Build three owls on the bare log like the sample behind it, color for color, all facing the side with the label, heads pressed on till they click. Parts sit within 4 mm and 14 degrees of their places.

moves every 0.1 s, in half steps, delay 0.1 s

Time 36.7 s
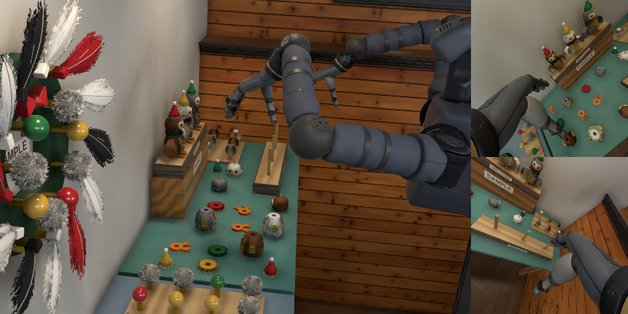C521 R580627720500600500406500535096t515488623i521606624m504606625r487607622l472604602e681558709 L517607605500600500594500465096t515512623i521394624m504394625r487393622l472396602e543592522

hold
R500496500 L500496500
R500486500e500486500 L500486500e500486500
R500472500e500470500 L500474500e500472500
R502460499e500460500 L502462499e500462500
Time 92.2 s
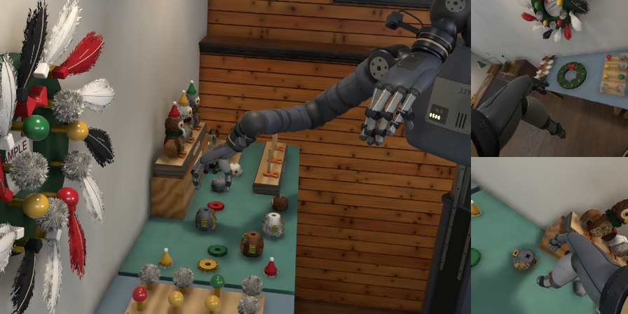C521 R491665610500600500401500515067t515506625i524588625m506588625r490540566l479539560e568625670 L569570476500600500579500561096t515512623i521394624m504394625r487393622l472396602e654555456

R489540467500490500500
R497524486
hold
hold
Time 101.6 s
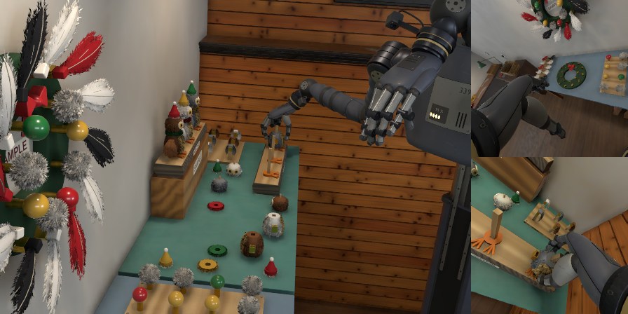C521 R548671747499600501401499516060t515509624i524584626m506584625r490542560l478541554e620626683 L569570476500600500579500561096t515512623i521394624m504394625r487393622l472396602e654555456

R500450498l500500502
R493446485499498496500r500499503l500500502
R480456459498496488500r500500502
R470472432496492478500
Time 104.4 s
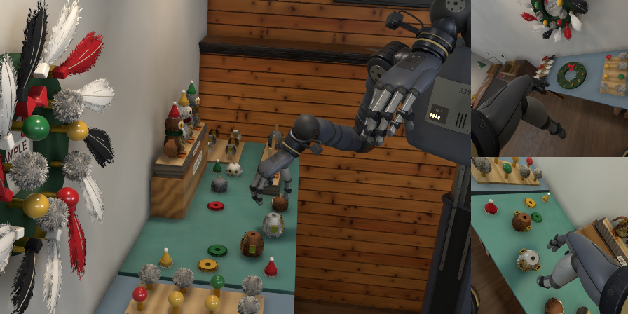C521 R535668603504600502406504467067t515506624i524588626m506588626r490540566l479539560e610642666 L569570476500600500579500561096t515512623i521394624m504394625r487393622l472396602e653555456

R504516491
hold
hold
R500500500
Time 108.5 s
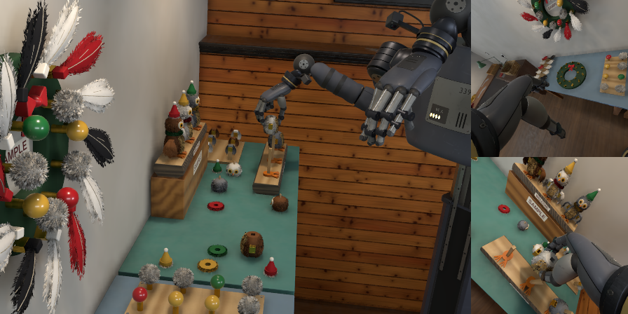C521 R539642706500600500401500485037t515519624i524571626m506571626r490543556l478542551e630622684 L569571476500600500579500561096t515512623i521394624m504394625r487393622l472396602e654555456

R517518533t502520495i499489497
R507510513t502518496i499490498m499491497
R502502502502500500500t502517497i499491498m499492497
hold
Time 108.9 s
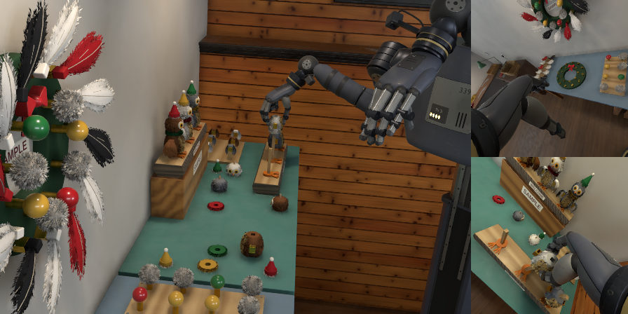C521 R543646714500600499401500486037t515519624i524571625m507571625r490543556l478542551e631622684 L569570477500600500579500561096t515512623i521394624m504394625r487393622l472396602e654555456

Rt501516497i499492498m500493498
R498502500
R498506500
R498508500
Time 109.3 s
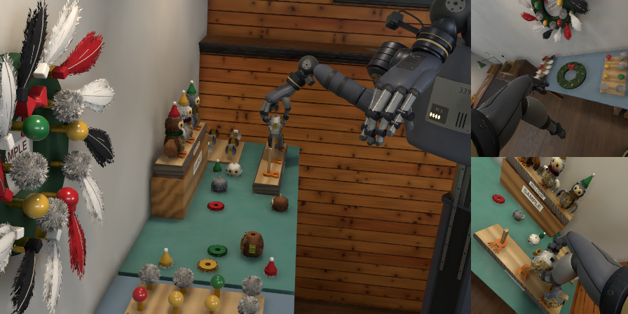C521 R543646714500600500401500486037t515518624i523571625m507571625r490543556l478542551e631622684 L569570476500600500579500561096t515512623i521394624m504394625r487393622l472396602e654555456

R500510500500498498500
R500510500
R500510500
R500510500
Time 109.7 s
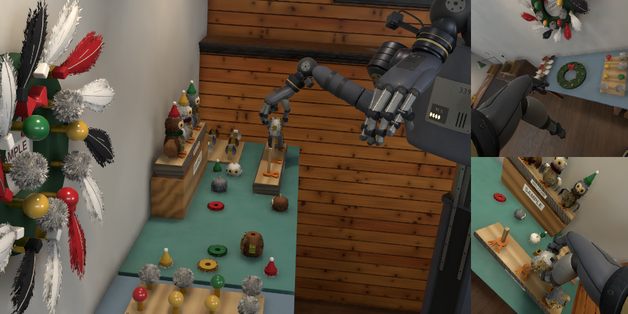C521 R543648714501600500401501485037t515518624i523571625m507571625r490543556l478542551e631622684 L569570476500600500579500561096t515512623i521394624m504394625r487393622l472396602e654555456

R500508500
R500508500t501517497
R500512502t501520496i500491498m499492497
R500516502t502522495i499490498m499491497
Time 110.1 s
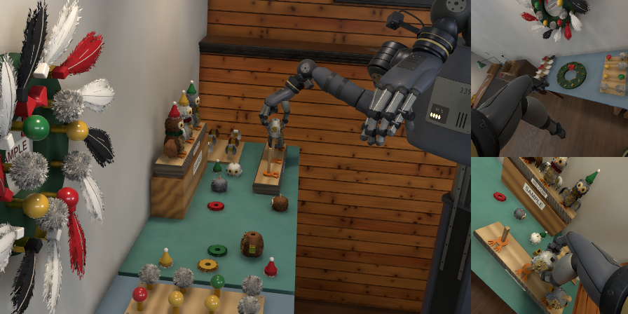C521 R543649714500600500401500485037t515518624i523571625m507571625r490543556l478542551e631623683 L569570476500600500579500561096t515512623i521394624m504394625r487393622l472396602e654555456

R500518502t502523495i499489498m499490497
R500520502
Rm500491498
hold
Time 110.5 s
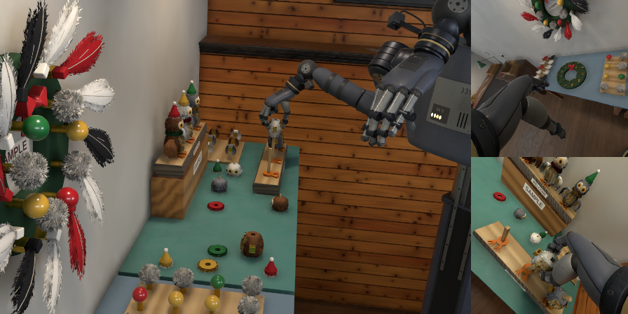C521 R543649714500600500401500485036t515518624i523570625m506570625r490543556l478542551e631623683 L569571476500600500579500561096t515512623i521394624m504394625r487393622l472396602e654555456

hold
R500504502
R500490502
R500482502t501522495i499489497m500490496
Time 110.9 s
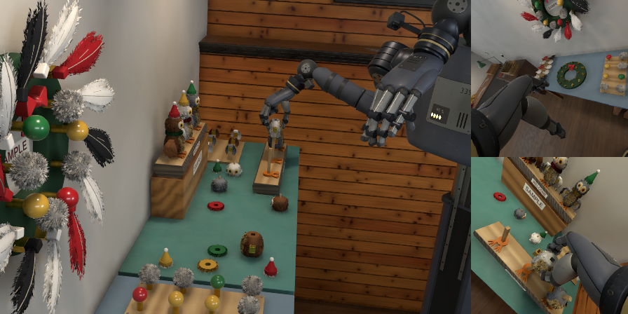C521 R543649714501600500401501485036t515519624i523570626m506570625r490543556l478542551e631623683 L569571476500600500579500561096t515512623i521394624m504394625r487393622l472396602e654555456

R500478498502498500500t501518497i499490498m500491497
Rt501515497i499492498m500493497
R502494498m499493498
hold
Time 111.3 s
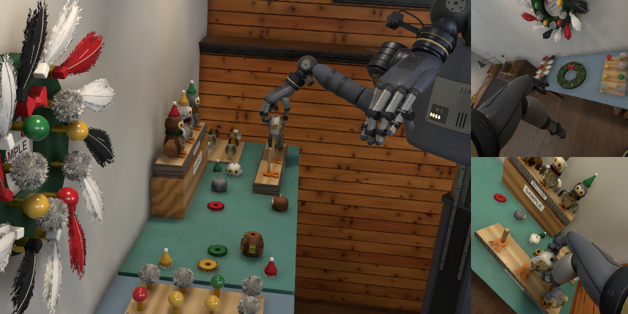C521 R543646714501600501401501484037t515518624i523570625m507570625r490543556l478542551e631621684 L569570476500600500579500561096t515512623i521394624m504394625r487393622l472396602e654555456

hold
hold
hold
R502500500500500498500
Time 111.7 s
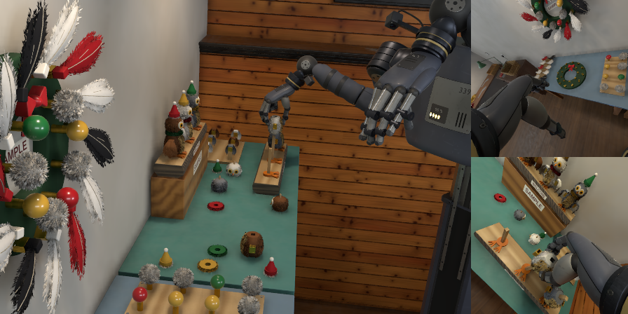C521 R543646714501600501401501484038t515518624i523571625m506571625r490543556l478542551e631621684 L569570477500600500579500561096t515512623i521394624m504394625r487393622l472396602e654555456

R500506500
R498510500
R498512502500502498500
R500510502
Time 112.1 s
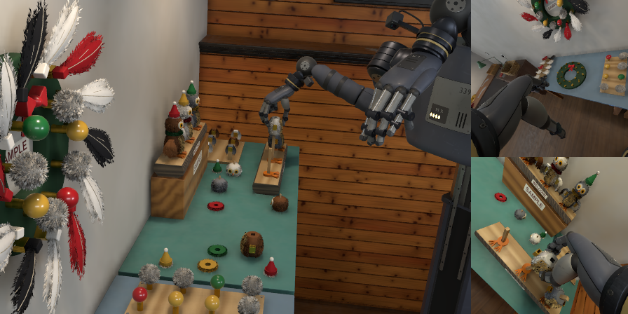C521 R542648715502600501401502485038t515518624i523571625m506571625r490543556l478542551e631621684 L569570476500600500579500561096t515512623i521394624m504394625r487393622l472396602e654555456

R500508500
R500508500
R500508500
R500510500
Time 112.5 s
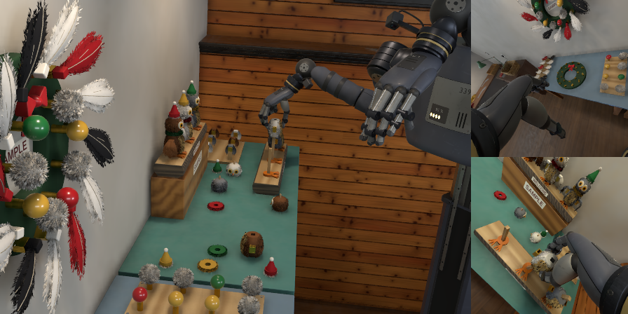C521 R542649715503600501401503485038t515517624i523570625m506571625r490543556l478542551e631622684 L569570476500600500579500561096t515512623i521394624m504394625r487393622l472396602e654555456

R500514500t502519496i499491498m500492497
R500516500t502522496i499491498m500491497
R500520500t502524495i499490498m500491497
R500520502
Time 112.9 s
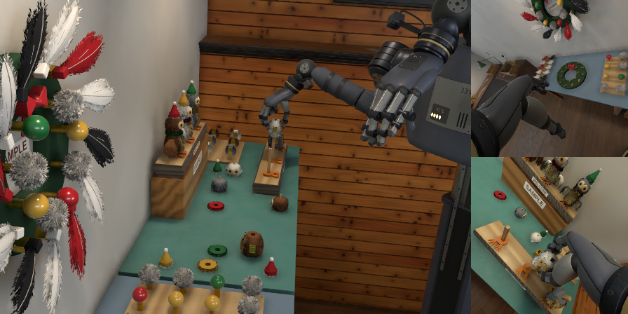C521 R542649714502600501401502485037t515517624i523570625m506569624r490543556l478542551e631622684 L569571476500600500579500561096t515512623i521394624m504394625r487393622l472396602e654555456

R500520502
hold
R500520502498500498500
hold
hold
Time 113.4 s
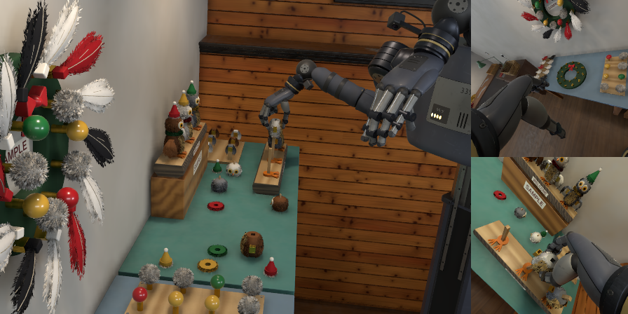C521 R543650714502600501401502485036t515517624i523569625m506569624r490543556l478542551e631622684 L569571476500600500579500561096t515512623i521394624m504394625r487393622l472396602e654555456

R500504500500500498500
R500488500
R498482500502502498500
R500478498504504499500t501519497i499491498m500492498
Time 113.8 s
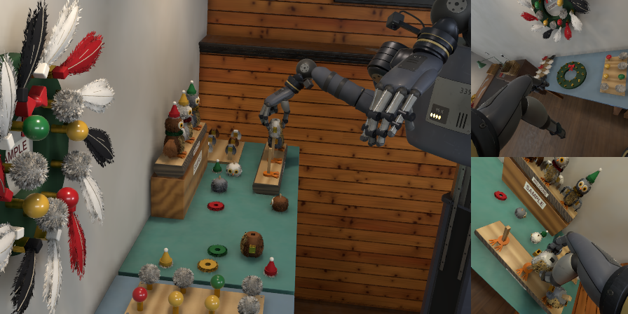C521 R543649714502600501401502485036t515518624i523570625m506570625r490543556l478542551e631622684 L569571476500600500579500561096t515512623i521394624m504394625r487393622l472396602e654555456

Rt501515497i500492498m500493498
R504494497
hold
hold
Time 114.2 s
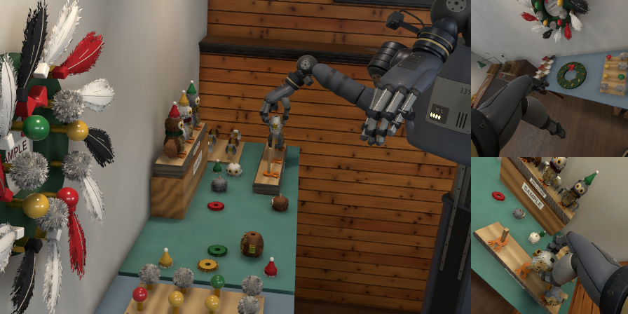C521 R543646714503600502401503487037t515518624i524570625m507570625r490543556l478542551e631621685 L569570476500600500579500561096t515512623i521394624m504394625r487393622l472396602e654555456

hold
hold
R500500500
R500506500500502498500
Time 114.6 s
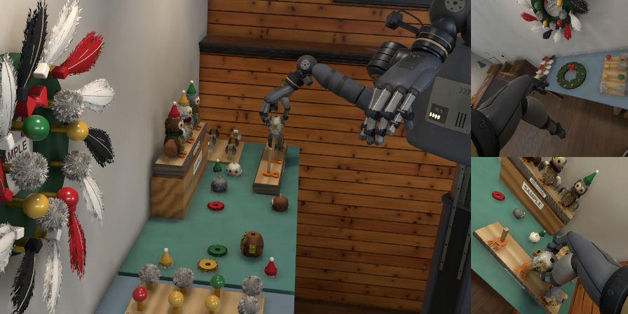C521 R543646714503600502401503487038t515517624i524570625m507570625r490543556l478542551e631621685 L569570477500600500579500561096t515512623i521394624m504394625r487393622l472396602e654555456

R500510502
R503510504
R502510502498500500500
R500510500t502517497i498493498
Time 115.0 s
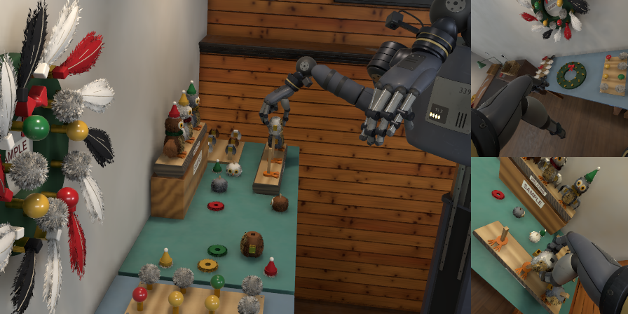C521 R543648715504600502401504488038t515517624i524570625m507570625r490543556l478542551e631621684 L569570476500600500579500561096t515512623i521394624m504394625r487393622l472396602e654555456

R500508500
R500508500
R500510500
R500512500t502519496i499491498m499492497
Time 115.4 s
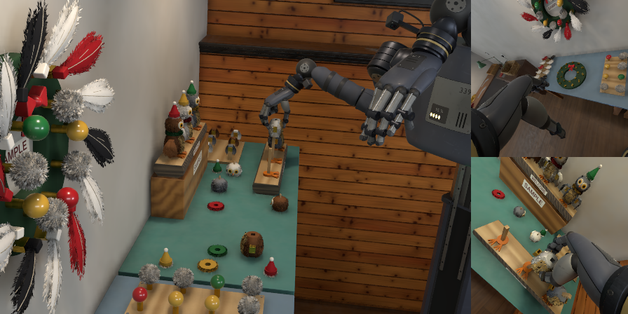C521 R543649715503600501401503488038t515517624i523570625m507570625r490543556l478542551e631622684 L569570476500600500579500561096t515512623i521394624m504394625r487393622l472396602e654555456

R500516500t503522496m499491497
R500518502t503524495i499490498m500490497
R500520502
hold
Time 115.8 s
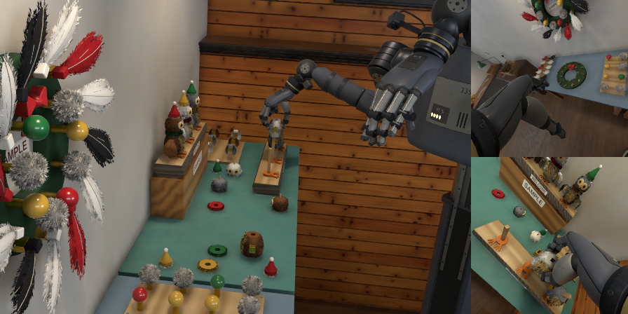C521 R543649715503600502401503488037t515517624i523569625m506569624r490543556l478542551e631622684 L569570476500600500579500561096t515512623i521394624m504394625r487393622l472396602e654555456

Rm500492498
hold
hold
R500504500
R500488500
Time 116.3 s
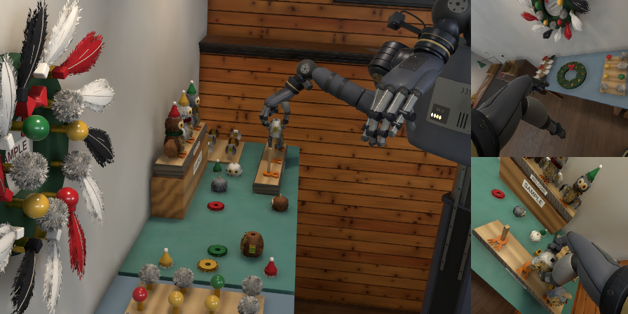C521 R543649714503600502401503488036t515517624i523569625m507569624r490543556l478542551e631622684 L569571476500600500579500561096t515512623i521394624m504394625r487393622l472396602e654555456

R498482500502502498500
R498478498504500499500t501519496i499491498
R499484496504500499500t501516498i499493499m499493498
Rt501516497
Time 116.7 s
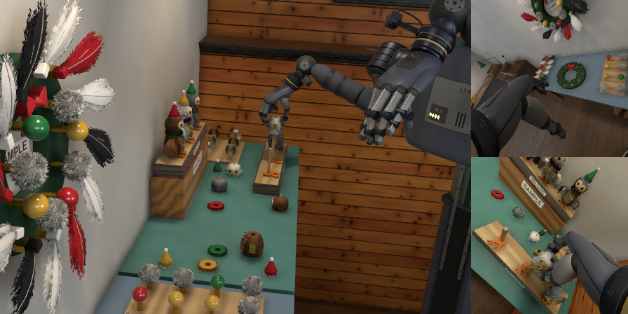C521 R543646714504600503401504488037t516518624i523570625m507570625r490543556l478542551e631621685 L569570477500600500579500561096t515512623i521394624m504394625r487393622l472396602e654555456

hold
hold
hold
hold
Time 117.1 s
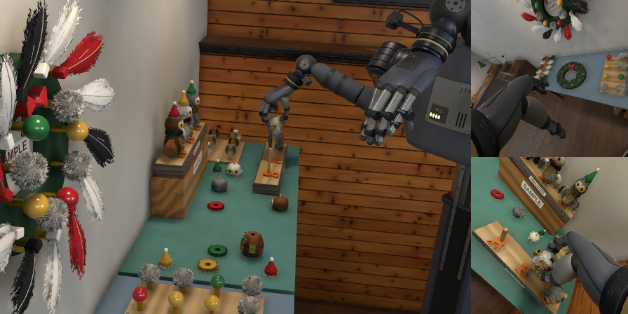C521 R542646714504600503401505488038t516518624i523571626m506570625r490543556l478542551e631620685 L569570477500600500579500561096t515512623i521394624m504394625r487393622l472396602e654555456

R500502500
R498506500498498500500
R496510501
R496512503498498498500t500516497m500492497
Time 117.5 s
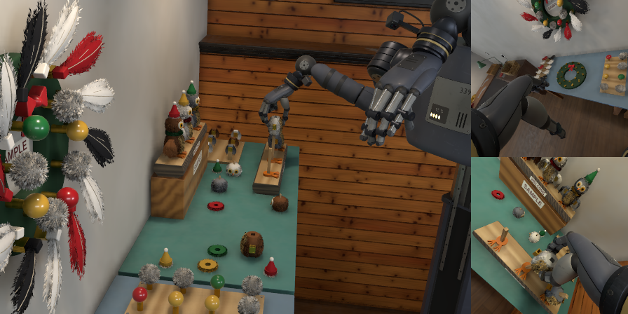C521 R542647714504600503401504487038t516518624i523571626m506570625r490543556l478542551e631621685 L569570476500600500579500561096t515512623i521394624m504394625r487393622l472396602e654555456

R496510503498498498500
R498508500
R500508498
R502508500
